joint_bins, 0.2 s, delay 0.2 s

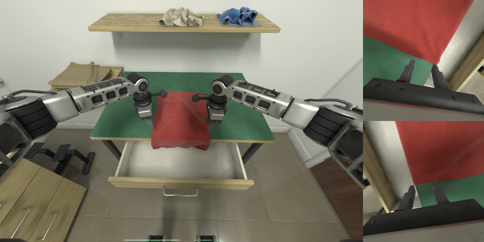R joints 63 26 -78 75 71 -82 -43, 501 -126 867, -2 7 -100, 100 -1 -3, 43. L joints 68 26 -84 70 75 -77 -37, 521 144 865, 0 -5 -100, -98 -17 1, 43. Torso joints 481. Base. Head 0 50. Camera 117 0 1349, 64 0 -77, 0 -100 0

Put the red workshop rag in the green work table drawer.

128 124 127 121 126 129 126 101 127 125 127 121 129 129 114 99 128 128 128 128 128 128
